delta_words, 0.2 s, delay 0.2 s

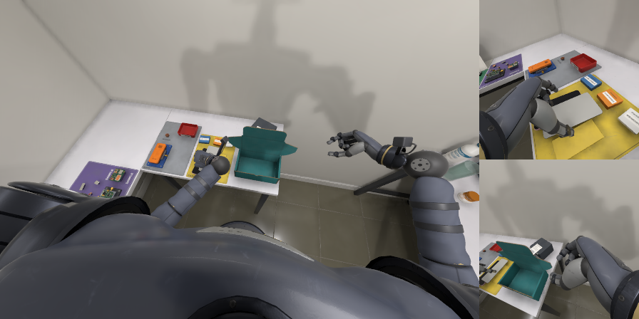R 323 478 297, -70 71 13, 18 0 98, 18, tips 15 24 124, 16 70 125, 6 44 75, -10 40 66, -22 39 60. L -161 701 380, 3 91 41, 95 10 -29, 61, tips 15 5 124, 15 -98 125, 6 -44 74, -10 -40 66, -21 -39 59. Base. Head 12 62. Camera 767, 0 89 46, 100 0 0

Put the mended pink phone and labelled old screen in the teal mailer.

R right 0 close 1t500500500i500500500m500500499r500500500l501500500 L left 2 down 8 away 5 tipaway 0t500500500i500500500m500500501r500500499l500500500 B500500500
